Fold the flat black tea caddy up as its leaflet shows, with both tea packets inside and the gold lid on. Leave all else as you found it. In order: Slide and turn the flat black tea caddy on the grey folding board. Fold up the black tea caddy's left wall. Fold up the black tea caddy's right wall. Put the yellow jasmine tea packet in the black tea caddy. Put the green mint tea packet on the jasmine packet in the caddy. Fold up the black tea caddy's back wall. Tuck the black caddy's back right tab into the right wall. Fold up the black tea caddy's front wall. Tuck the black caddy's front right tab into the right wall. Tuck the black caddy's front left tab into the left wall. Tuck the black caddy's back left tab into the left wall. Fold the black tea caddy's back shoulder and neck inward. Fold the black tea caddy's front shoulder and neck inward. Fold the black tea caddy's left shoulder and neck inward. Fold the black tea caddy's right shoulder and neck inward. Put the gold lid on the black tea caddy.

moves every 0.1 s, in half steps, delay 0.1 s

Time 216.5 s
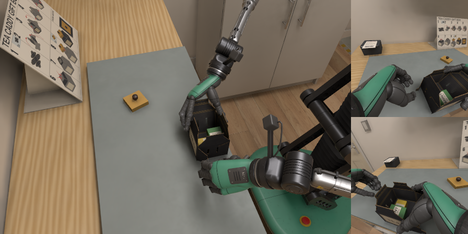C550 R521665381514571431402499479096t515491624i521605624m504599626r488599622l472605602e577615492 L525660346485577562597500524020t515470624i521435625m504435626r488435622l473433610e637623295

hold
hold
L497524512500476500500t500497500i500502500m500503500r500503500l500504500
Rt501515503m500498500r500498500 L496544524500454500500t500495500i500504500m500505500r500505500l500506500
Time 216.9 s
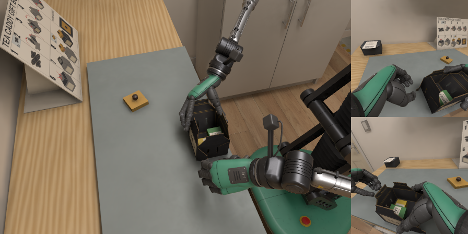C550 R521665381514571431402499479096t515491624i521605624m504599626r488599622l472605602e577615492 L524661346481577561596500530019t515470624i521436625m504436626r488435622l473434610e638624296

L496546533500448500500i500504500m500506500
R502508499 L493532528498456501500t500495500i500504500m500506500r500505500l500506500
Rr500497501 L494518516498474501500t500495500i500504500m500506500r500505500l500506500
Lt500495500i500504500m500506500r500505500l500506500
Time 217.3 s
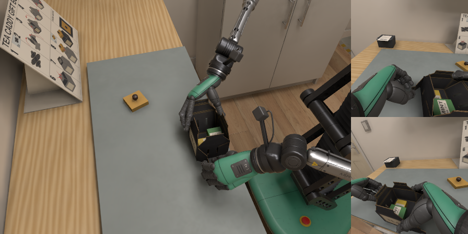C550 R521665381514571431402499479094t516493625i521605624m504599626r488599622l472605602e577615492 L523668352465577553583500556007t515464625i521441625m504443626r488442622l472442610e641635308

R502508499 L499502498t500495500i500505500m500506500r500505500l500506499
Lt500495500i500505500r500505500
Li500505500r500504500l500502500
L497500499i500504500r500503500l500501500
